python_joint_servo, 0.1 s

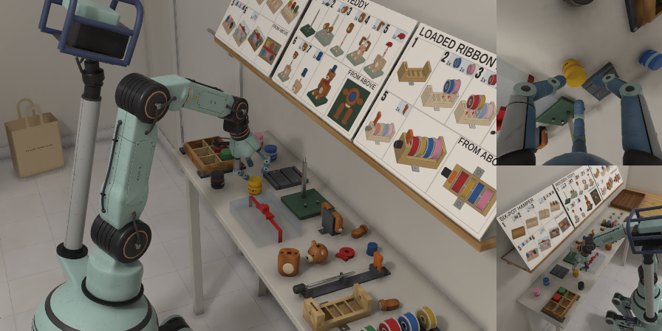R joints -19 -6 112 -8 40 8, 464 137 86, 34 9 -94, 90 25 35, 47, tips 0 -31 147, 27 16 147, -27 15 147. Torso joints 8. Base. Camera -404 -1370 1065, 43 76 -48, 87 -49 0
arm.servo_j([-0.336, -0.099, 1.950, -0.146, 0.704, 0.138])
arm.gripper.move(0.047)
arm.move_thumb(0.000, -0.031, 0.147)
arm.move_index(0.027, 0.016, 0.147)
arm.move_middle(-0.027, 0.015, 0.147)
torso.move(0.008)
base.move(0.000, 0.000, 0.000)

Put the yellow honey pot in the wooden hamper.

arm.servo_j([-0.335, -0.083, 1.955, -0.149, 0.689, 0.141])
arm.gripper.move(0.051)
arm.move_thumb(0.000, -0.034, 0.147)
arm.move_index(0.029, 0.017, 0.147)
arm.move_middle(-0.029, 0.017, 0.147)
